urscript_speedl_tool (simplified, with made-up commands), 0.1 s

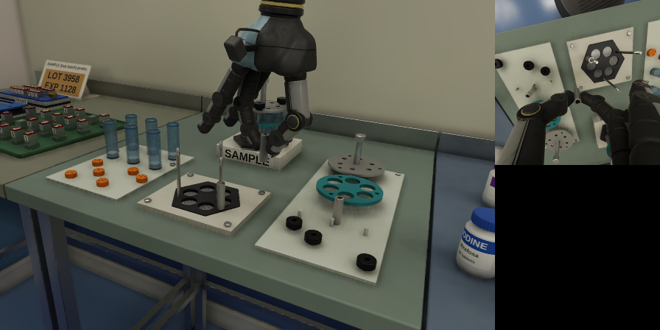R 35 176 547, -5 100 5, -75 -7 65, 6, tips 0 -17 176, 30 103 174, 0 13 178, -30 103 174. Camera 295, 2 37 93, 100 -4 0

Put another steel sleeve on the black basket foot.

speedl(in_tool([0.019, 0.218, -0.055, 0.00, 0.00, 0.00]), a=5)
rq_move(255)
set_thumb([0.000, 0.000, 0.000])
set_index([0.000, 0.000, 0.000])
set_middle([0.000, 0.000, 0.000])
set_ring([0.000, 0.000, 0.000])
